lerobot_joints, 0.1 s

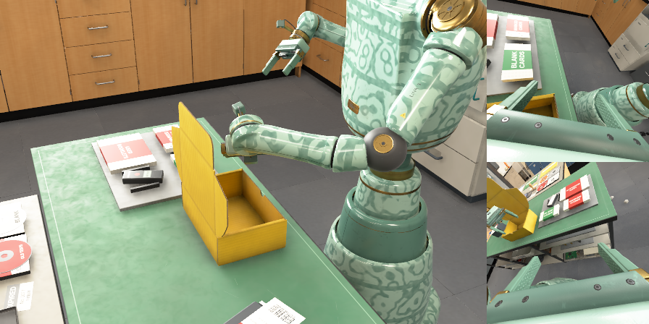R joints -35 5 61 126 -122 99 -77, 210 -418 945, 72 39 -58, 25 -92 -30, 110. L joints 45 21 -51 77 -115 91 -98, 437 12 904, -27 -73 -62, -96 28 8, 110. Torso joints 385. Base. Camera 825 1184 1582, -26 -83 -50, -95 30 0
{"right_j1.pos": -35.4, "right_j2.pos": 4.6, "right_j3.pos": 60.7, "right_j4.pos": 126.0, "right_j5.pos": -121.8, "right_j6.pos": 99.4, "right_j7.pos": -76.5, "right_grip.pos": 100, "left_j1.pos": 44.9, "left_j2.pos": 21.0, "left_j3.pos": -51.3, "left_j4.pos": 77.2, "left_j5.pos": -114.9, "left_j6.pos": 90.9, "left_j7.pos": -97.8, "left_grip.pos": 100, "t1.pos": 385.0, "forward.pos": 0.0, "left.pos": 0.0, "turn_left.pos": 0.0}

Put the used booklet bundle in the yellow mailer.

{"right_j1.pos": -35.5, "right_j2.pos": 4.4, "right_j3.pos": 60.7, "right_j4.pos": 126.1, "right_j5.pos": -121.8, "right_j6.pos": 99.4, "right_j7.pos": -76.5, "right_grip.pos": 100, "left_j1.pos": 44.8, "left_j2.pos": 21.1, "left_j3.pos": -51.2, "left_j4.pos": 77.4, "left_j5.pos": -114.9, "left_j6.pos": 90.8, "left_j7.pos": -97.7, "left_grip.pos": 100, "t1.pos": 385.0, "forward.pos": 7.3, "left.pos": -40.8, "turn_left.pos": 0.0}
